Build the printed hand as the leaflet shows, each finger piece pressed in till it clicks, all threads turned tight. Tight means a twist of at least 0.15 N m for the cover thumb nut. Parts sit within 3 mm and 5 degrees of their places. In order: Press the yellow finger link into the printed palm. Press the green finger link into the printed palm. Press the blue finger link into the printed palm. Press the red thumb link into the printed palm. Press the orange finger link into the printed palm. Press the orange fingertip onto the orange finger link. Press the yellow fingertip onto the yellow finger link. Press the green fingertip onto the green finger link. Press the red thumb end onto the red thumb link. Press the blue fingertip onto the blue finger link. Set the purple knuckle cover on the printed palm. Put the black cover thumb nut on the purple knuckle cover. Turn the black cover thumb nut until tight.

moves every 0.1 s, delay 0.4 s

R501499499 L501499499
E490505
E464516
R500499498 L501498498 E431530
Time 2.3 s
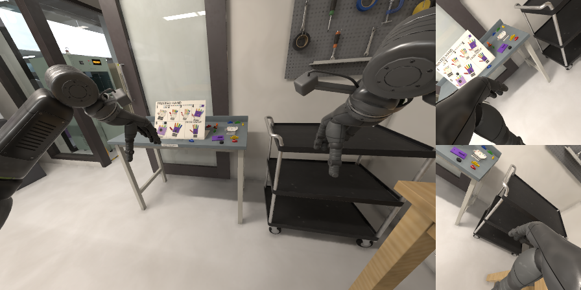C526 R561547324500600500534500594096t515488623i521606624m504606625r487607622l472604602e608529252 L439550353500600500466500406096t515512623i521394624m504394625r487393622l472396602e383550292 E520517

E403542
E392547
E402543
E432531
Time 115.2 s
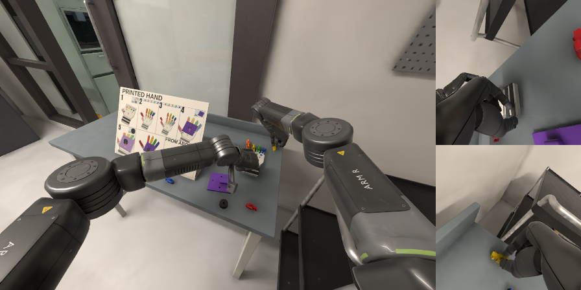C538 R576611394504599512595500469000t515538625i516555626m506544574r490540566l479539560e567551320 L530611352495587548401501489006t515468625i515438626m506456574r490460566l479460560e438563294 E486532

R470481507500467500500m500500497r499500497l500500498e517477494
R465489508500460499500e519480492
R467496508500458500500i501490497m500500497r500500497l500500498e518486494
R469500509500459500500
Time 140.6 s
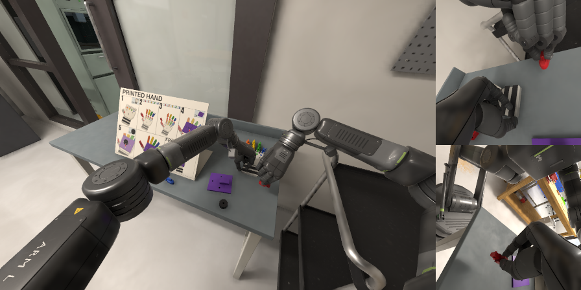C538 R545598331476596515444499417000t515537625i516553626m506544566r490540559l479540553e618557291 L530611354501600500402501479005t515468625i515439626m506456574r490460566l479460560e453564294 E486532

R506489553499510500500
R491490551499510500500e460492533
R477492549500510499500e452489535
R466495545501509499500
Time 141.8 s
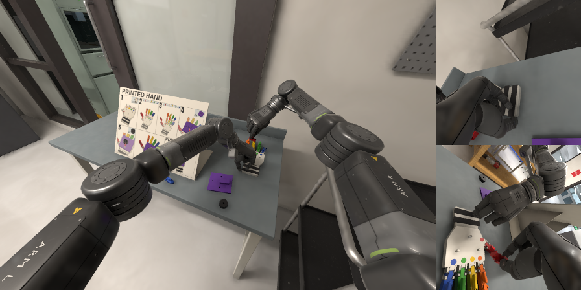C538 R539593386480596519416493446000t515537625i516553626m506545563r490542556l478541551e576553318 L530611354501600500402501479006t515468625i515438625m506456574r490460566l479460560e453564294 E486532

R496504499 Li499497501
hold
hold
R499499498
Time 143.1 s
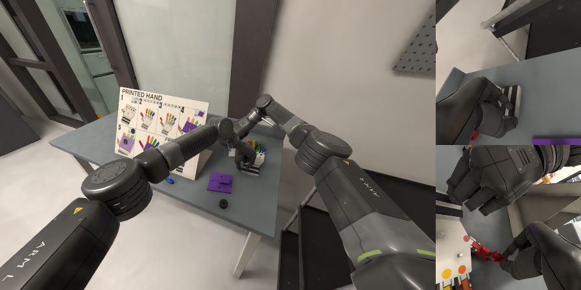C538 R524607389482596521413495450000t515537625i516553626m506545563r490542556l478541551e568560320 L530611354501600500402501479005t515468625i515438626m506456574r490460566l479460560e453563294 E486532

R500504499t503510497i502491497r500501500
hold
hold
hold
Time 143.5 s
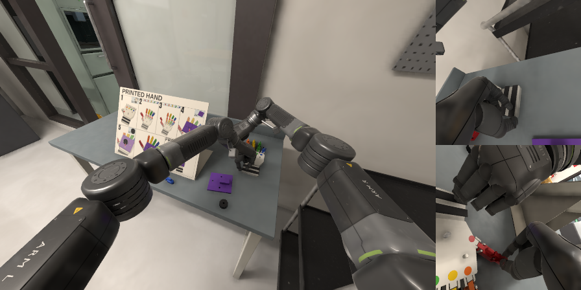C538 R524609388482596521413495450000t515537625i516553626m506545563r490542556l478541551e570562319 L530611354501600500402501479005t515468625i515439626m506456574r490460566l479460560e453563294 E486532

hold
hold
hold
R500499497 Li499498500
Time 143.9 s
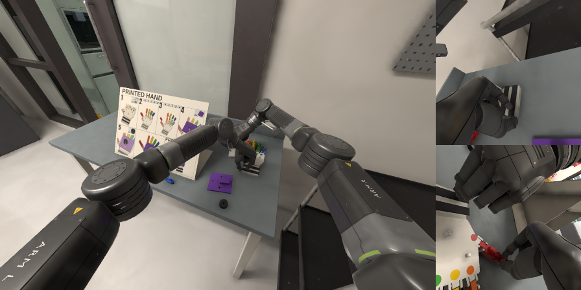C538 R524611388482596521413495450000t516537625i517554626m506545563r490543556l478541551e570561319 L530611354501600500402501479005t515468625i515438626m506456574r490460566l479460560e453563294 E486532

hold
hold
R499500498
hold
R499503498
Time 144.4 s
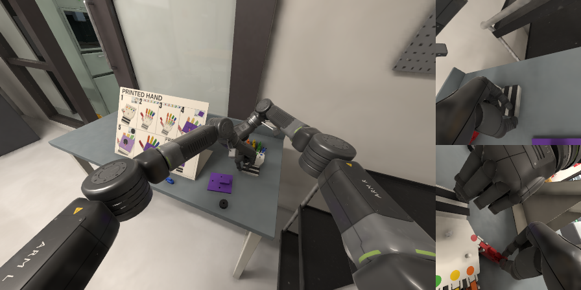C538 R525610388482596521413495450000t515537625i517554626m506545563r490543556l478541551e571561319 L530611354501600500402501479005t515468625i515438625m506456574r490460566l479460560e453563294 E486532

R499508498
R500515498
R500521498
R500521499t501508498m500500501
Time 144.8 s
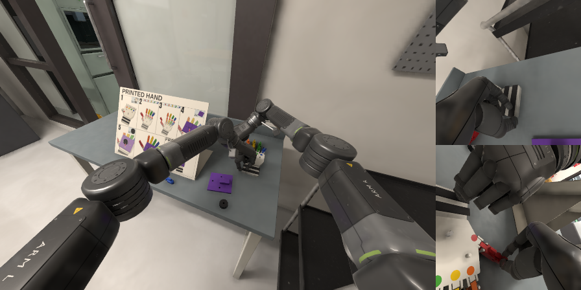C538 R524611388482596521413495450000t515537625i517553626m506545563r490543556l478541551e571562319 L530611354501600500402501479005t515468625i515438625m506456574r490460566l479460560e453564294 E486532

R500519499499499498500 Li499500501
R500511499m500500502r500500501l501500501 Li500500501
R500502499
R500496499
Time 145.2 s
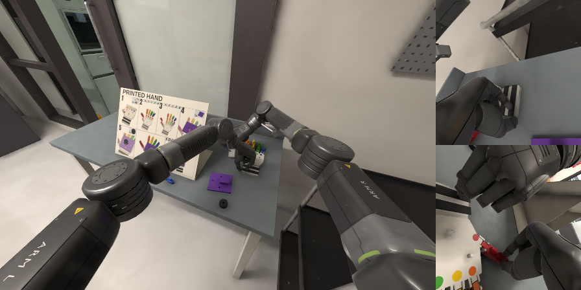C538 R524612389481595523413494451000t514537624i517553626m506545563r490543556l478541551e570563320 L530611354501600501402501479006t515468625i515437625m506456574r490460566l479460560e453564295 E486532

R500492499
R499492498 Li499498500
R499493498t501510496i501490496
Li499497500
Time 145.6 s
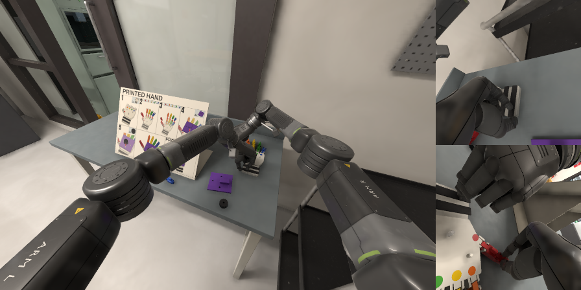C538 R524611388482596522414495450000t514537625i517553626m506545564r490543557l479541552e570562320 L530611354501600500402501479005t515468625i516439626m506456574r490460566l479460560e454564294 E486532

Rm500500499r500500499l500500499
hold
Li499497501
R499499498t500506498i501494498 L497499499
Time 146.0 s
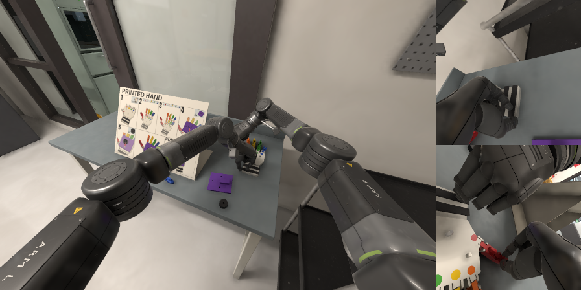C538 R524610388482596521414495450000t515537625i517553626m506545565r490543557l479541552e571561319 L530610353501600500402501479005t515468625i516439625m506456574r490460566l479460560e453563294 E486532

R499502498t500501500i500499500 L496487498500500501500
R499504498t500499500i500501500m500500501r500500501l500500501 L493473496e493482502
Rt500499500i500501500 L486459491500502500500i500501500e481471502
R499495497500501500500t500498500i500502500 L479452486500503500500e474470501
R499485494500503500500t500498500i499503500 L474451484500503500500e470470498
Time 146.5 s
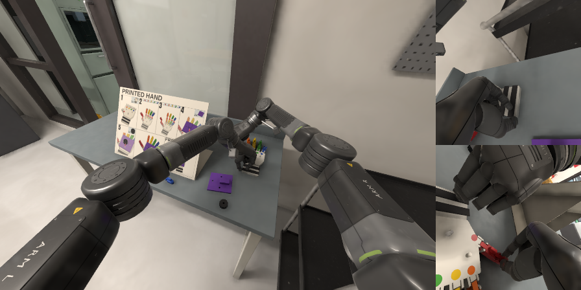C538 R524610388482596521414495450000t514536624i516553626m506545564r490542556l478541551e571561319 L530610353501600500402501479005t515468625i515438625m506456574r490460566l479460560e453563294 E486532

R498479488500506499500t501496500i499507500m500500502r500500502l500500501 L475455484500503500500e473471496
R497484479499511499500m500498504r500500503l500500503e540493488 L480464487500503500500e481477496
R496492473499514499500t501499500m500499503r500500504l501498505e543495484 L485472489500503500500e487485498
R495495471499516499500t500501500m500498505r500498506l500499503e539496483 L485476491499503500500e490489498
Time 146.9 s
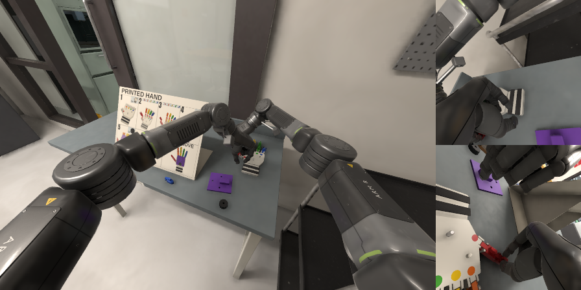C538 R524610387482596521413495450001t514534625i516555626m507545565r490542557l478541552e571562318 L525596350500600500402500481006t515468625i515438626m506456574r490460566l479460560e445553294 E486532

R493495467498520499500r500498504e537495481 L481473491499503500500e487488496
R491496461497525500500m500499504r500499503l500500502e537491479 L475468491500503500500
R490496457497529500500r500500502e534483478 L471466491500503500500
R487496459497530500500m500501502e525481482 L469470494500503500500
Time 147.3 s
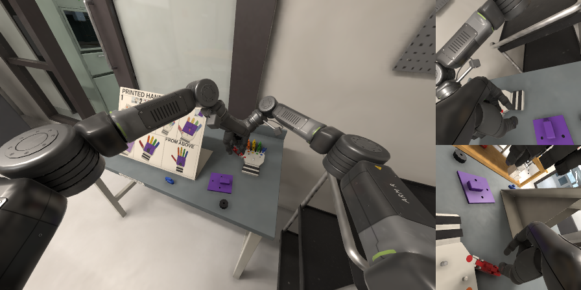C538 R524604380487597523407496463007t515531625i515561626m507544568r490542560l478541555e587559314 L516580345500600501401500485005t515468625i515438626m506456574r490460566l479460560e435543293 E486532

R485496463496529501500l501500501e513483489 L469476497500503500500
R484498466496528501500 L468480501499503500500
R482497470496528501500e496483501 L468485504499503500500
R480499472496528501500l500499501 L466489506500503500500
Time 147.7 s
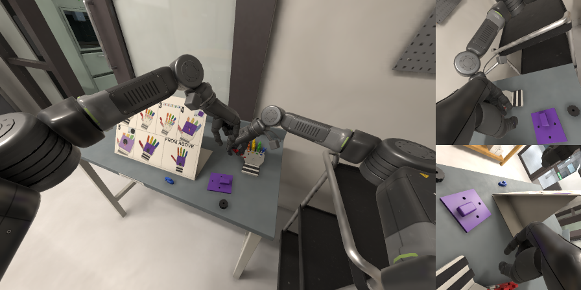C538 R521603365497597523400497498005t515532625i515562626m507542573r490540565l478540558e603554305 L507567342500600500401500490005t515468625i515438626m506456574r490460566l479460560e428537290 E486532

R477497474497529501500 L464491508500503500500
R472497475497533502500 L460494511500502501500
R468497476497536503500 L459498514500502501500
R463498477497538503500e442493528 L463499513500502500500
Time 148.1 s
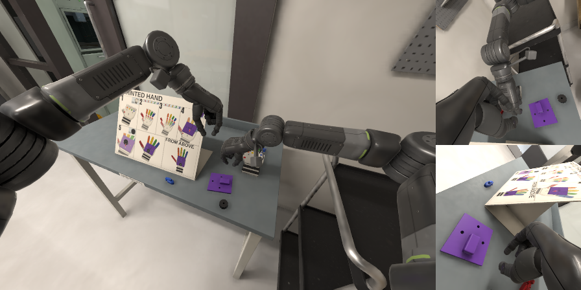C538 R515602351504598518408497539006t515532625i515562626m507543574r490541566l479540559e606547303 L493559343500600500400500494005t515468625i515438626m506456574r490460566l479460560e422535288 E486532

R458498479497541503500e428492528 L471500510500502500500
R453498483498542504500e419494523 L483499504
R451500487498542504500e414499515 L494499500
R449501494499541504500
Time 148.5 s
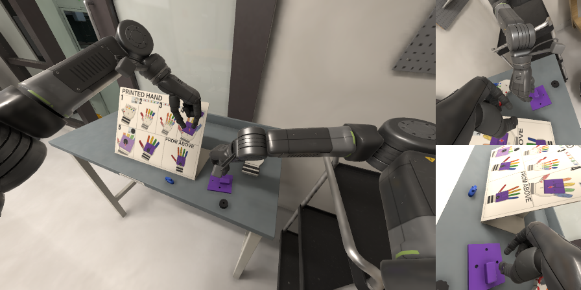C538 R504602340509599510435498576006t515532625i515562626m507543574r490540566l478539559e594544310 L477556348500600500400500498005t515468625i515438626m506456574r490460566l479460560e419535287 E486532

R450504502500539504500
R450505510501536504500
R452507515501531504500
R465510512501522503500
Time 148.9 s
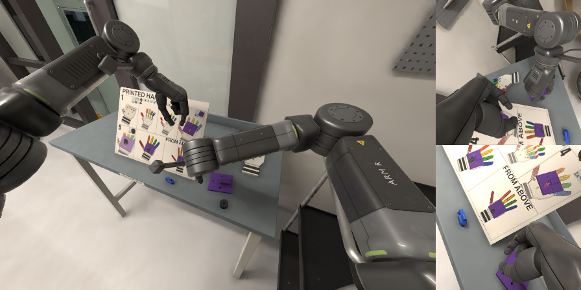C538 R485602333507600502490499599006t515532625i515562626m507543574r490540566l478539559e562541319 L470557351500600500400500500005t515468625i515438626m506456574r490460566l479460560e419535287 E486532

R480514508501514502500
R492513504501506501500
R499511501
R501507500
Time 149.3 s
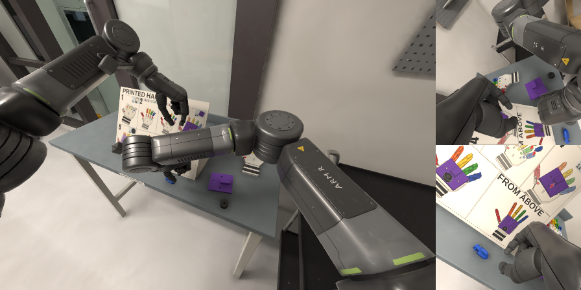C538 R464604337502600500541500591006t515532625i515562626m507543574r490540566l478539559e531547317 L470557351500600500400500500005t515468625i515438626m506456574r490460566l479460560e420535287 E486532

R501504500
R501501500
hold
hold
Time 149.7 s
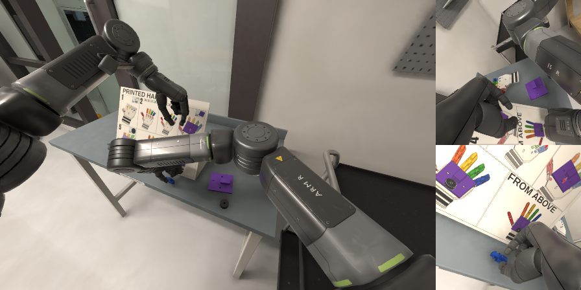C538 R458610339500600500552500585006t515532625i515562626m507543574r490540566l478539559e523552314 L470557351500600500400500500005t515468625i515438626m506456574r490460566l479460560e420535287 E486532

hold
hold
R502499500 L502499499
hold
hold
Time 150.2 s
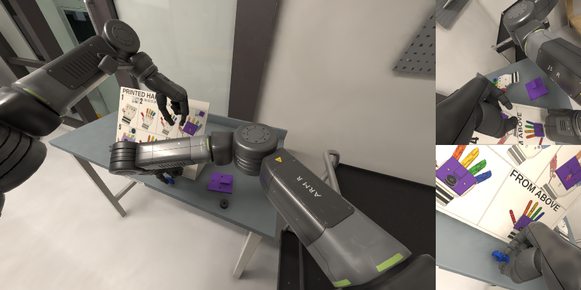C538 R458611339500600500552500585006t515532625i515562626m507543574r490540566l478539559e523553314 L470557351500600500400500500005t515468625i515438626m506456574r490460566l479460560e420535287 E486532

hold
Rt500506500i501493500
R501498499499501500500
Rt500506500i501492500
Rt500505500i501494499
Rt501503499i501495498
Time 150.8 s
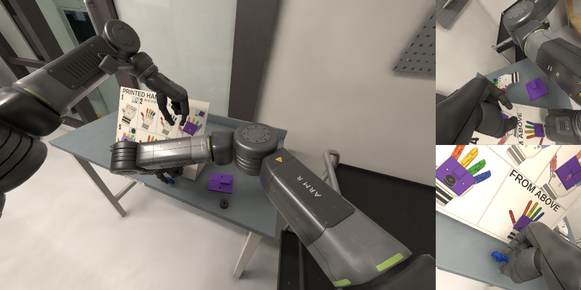C538 R458611339500600500552500585006t515532625i515562626m507543574r490540566l478539559e524553314 L470557351500600500400500500005t515468625i515438626m506456574r490460566l479460560e420535287 E486532

Rt501508497i501492497m500500498r500500498l501501498
Rt501510496i501491496m500500497r500500497
R501497499i501490497m500500497l501501497
R502487499m500500497r500500497
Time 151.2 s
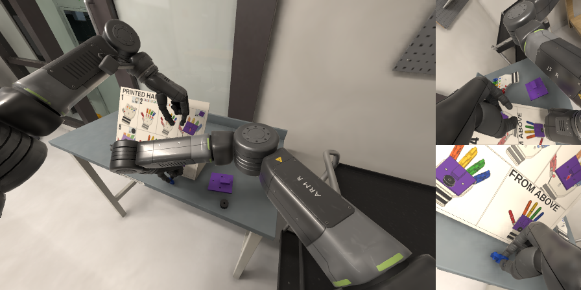C538 R459611339500600499553500585000t515537625i516555626m507543574r490540566l478539559e523553314 L470557351500600500400500500005t515468625i515438626m506456574r490460566l479460560e420535287 E486532

R507477498501498500500m500500497r500500497l500500498
R522476492501490500500m500500497r500500497l500500498e530479509
R539482485500481500500e551473513 L503499499
R551490484500474500500m500500497r500500497l500501498e565477512 L509498499502500500500
